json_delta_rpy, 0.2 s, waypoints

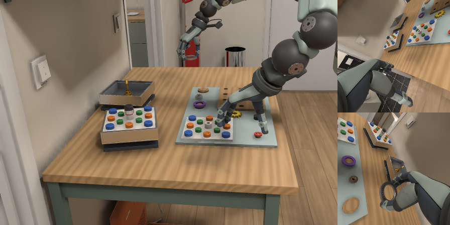R 617 -333 162, -1 0 -100, 83 56 0, 49, tips 13 9 105, 20 71 106, 5 70 106, -8 36 47. L 415 338 183, 1 0 -100, -90 44 -1, 81, tips 13 10 103, 18 -89 104, 3 -89 105, -11 -90 102. Base. Camera 439 1123 563, 17 -90 -40, -98 -16 -5

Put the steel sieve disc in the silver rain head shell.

{"right": {"position": {"x": -0.5, "y": 2.5, "z": 0.8}, "grip": 0.43, "thumb": {"thumb_x": 0.2, "thumb_y": 13.1, "thumb_z": -1.1}, "index": {"index_x": -0.8, "index_y": -6.0, "index_z": -0.3}, "middle": {"middle_x": 0.0, "middle_y": -8.3, "middle_z": -1.2}, "ring": {"ring_x": 0.1, "ring_y": -0.9, "ring_z": 0.8}}, "left": {"position": {"x": -0.3, "y": 2.5, "z": -0.7}, "rotation": {"roll": -0.1, "pitch": 0.0, "yaw": 0.4}}, "base": {"forward": 10.6, "left": -38.8, "turn_left": 4.2}}
